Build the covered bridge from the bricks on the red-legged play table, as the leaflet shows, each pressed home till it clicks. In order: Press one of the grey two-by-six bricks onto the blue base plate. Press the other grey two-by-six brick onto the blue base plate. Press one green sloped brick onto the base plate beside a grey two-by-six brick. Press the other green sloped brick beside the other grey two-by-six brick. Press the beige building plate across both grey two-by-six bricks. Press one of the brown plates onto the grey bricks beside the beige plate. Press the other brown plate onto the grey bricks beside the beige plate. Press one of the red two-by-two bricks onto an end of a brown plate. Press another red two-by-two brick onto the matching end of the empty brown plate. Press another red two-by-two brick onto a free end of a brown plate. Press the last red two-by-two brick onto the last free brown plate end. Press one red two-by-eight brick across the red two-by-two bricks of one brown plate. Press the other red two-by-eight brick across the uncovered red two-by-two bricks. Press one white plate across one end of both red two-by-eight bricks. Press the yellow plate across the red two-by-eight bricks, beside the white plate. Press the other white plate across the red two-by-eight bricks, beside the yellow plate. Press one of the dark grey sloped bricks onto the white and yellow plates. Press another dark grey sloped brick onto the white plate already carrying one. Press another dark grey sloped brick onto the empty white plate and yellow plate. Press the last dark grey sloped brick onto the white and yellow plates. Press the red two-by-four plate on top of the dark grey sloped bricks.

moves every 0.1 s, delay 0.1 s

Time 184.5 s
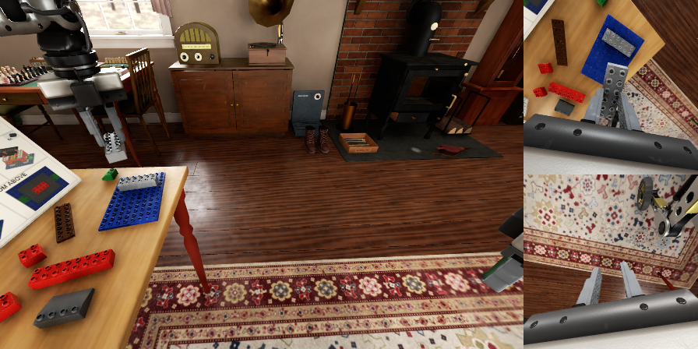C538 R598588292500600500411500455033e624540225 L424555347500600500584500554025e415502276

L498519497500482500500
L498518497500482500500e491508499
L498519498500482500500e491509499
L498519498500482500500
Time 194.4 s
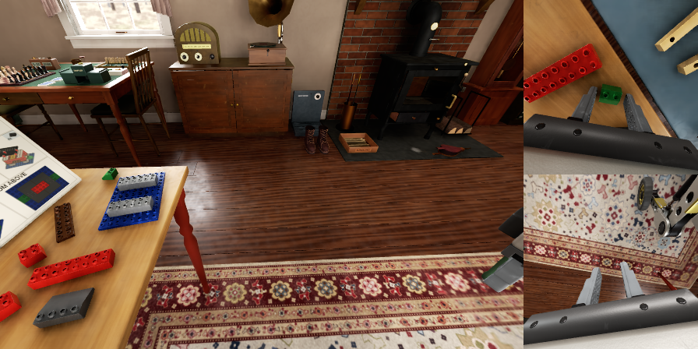C538 R598588292500600500411500455033e624540225 L307599199500600500432500573044e378539184

L500500500500500500490
L500500500500500500490
L500500500500500500490
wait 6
L500499499
hold
hold
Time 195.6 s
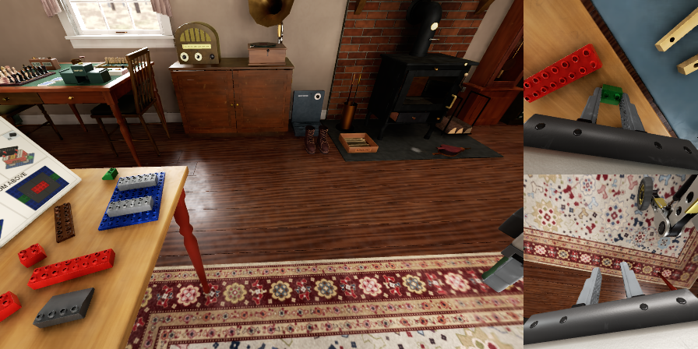C538 R598588292500600500411500455033e624540225 L307598199500600500432500573030e378539184

hold
R500500500500493500500 L505493503500504500500
R500499500500485500500 L512485507500509500500
R500499500500482500500 L521483511500515500500
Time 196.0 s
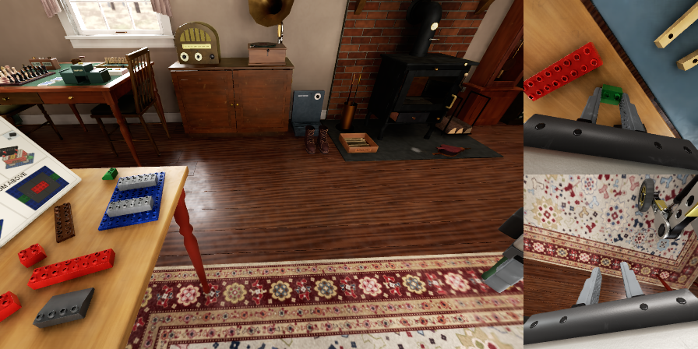C538 R598588292500600500414500448033e624539225 L309596200500600500435500576030e378539183

R500499500500482500500 L529485515500518499500e514509478
R500499500500482500500 L533488518500519499500
R500499500500482500500e500501500 L534491519501519500500
R500499500500482500500 L535493519500520499500
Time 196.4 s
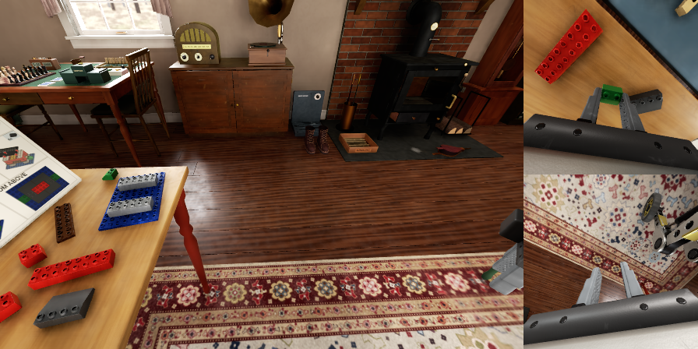C538 R598587292500600500434500425033e624539225 L323590207499600500460500592030e386543172

R500499500500482500500 L535494519500520499500
R500499500500483500500 L535494520500520499500
R500499500500483500500e500502500 L535494520501519499500
R500499500500482500500 L535494520500519499500e507495491
